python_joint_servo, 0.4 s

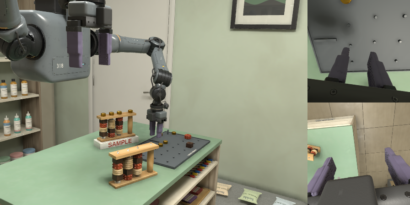R joints -30 146 25 79 -81 49 111, 510 -428 515, 0 0 -100, 0 -100 0, 94. L joints 92 64 -124 121 -61 -15 35, 337 324 107, -1 0 -100, 95 -31 -1, 36. Torso joints 661. Base. Camera 926 -977 563, -41 89 -20, 90 43 4
right.servo_j([-0.523, 2.554, 0.443, 1.376, -1.415, 0.856, 1.936])
right.gripper.move(0.094)
left.servo_j([1.602, 1.117, -2.166, 2.119, -1.067, -0.264, 0.609])
left.gripper.move(0.036)
torso.move(0.661)
base.move(0.000, 0.000, 0.000)

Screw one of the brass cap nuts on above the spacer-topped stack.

right.servo_j([-0.524, 2.555, 0.443, 1.376, -1.415, 0.856, 1.936])
left.servo_j([1.500, 1.328, -2.133, 1.995, -0.989, -0.260, 0.307])
